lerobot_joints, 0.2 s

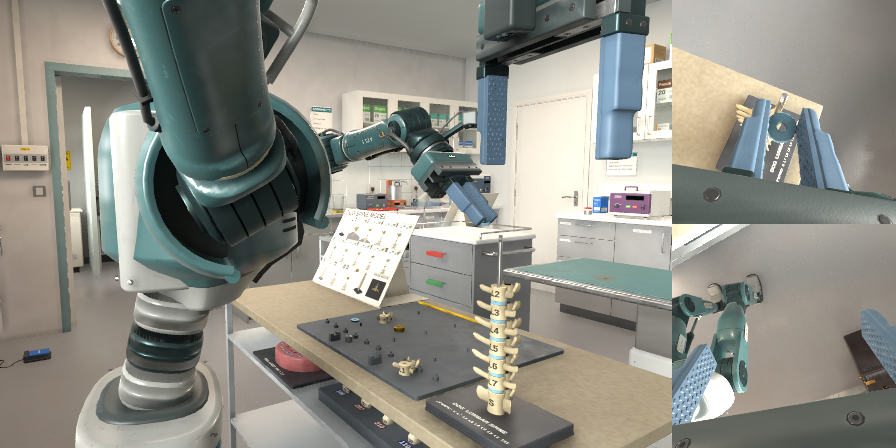R joints 29 121 2 118 -49 104 -155, 257 -384 1255, 0 0 -100, 0 -100 0, 110. L joints 102 31 -86 112 -90 52 19, 437 -59 1173, 27 -65 -71, -92 -38 0, 22. Torso joints 452. Base. Camera -1 -672 1233, 31 95 -10, 95 -31 -1
{"right_j1.pos": 28.5, "right_j2.pos": 121.3, "right_j3.pos": 2.4, "right_j4.pos": 117.7, "right_j5.pos": -48.8, "right_j6.pos": 103.8, "right_j7.pos": -154.7, "right_grip.pos": 100, "left_j1.pos": 101.6, "left_j2.pos": 30.5, "left_j3.pos": -85.5, "left_j4.pos": 111.8, "left_j5.pos": -90.1, "left_j6.pos": 52.4, "left_j7.pos": 18.8, "left_grip.pos": 20, "t1.pos": 452.5, "forward.pos": 0.0, "left.pos": 0.0, "turn_left.pos": 0.0}

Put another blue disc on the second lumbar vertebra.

{"right_j1.pos": 28.5, "right_j2.pos": 121.2, "right_j3.pos": 2.3, "right_j4.pos": 117.6, "right_j5.pos": -48.9, "right_j6.pos": 103.8, "right_j7.pos": -154.8, "right_grip.pos": 100, "left_j1.pos": 101.5, "left_j2.pos": 27.9, "left_j3.pos": -85.7, "left_j4.pos": 109.4, "left_j5.pos": -90.6, "left_j6.pos": 52.3, "left_j7.pos": 18.9, "left_grip.pos": 17, "t1.pos": 452.5, "forward.pos": 0.0, "left.pos": -0.1, "turn_left.pos": 0.0}
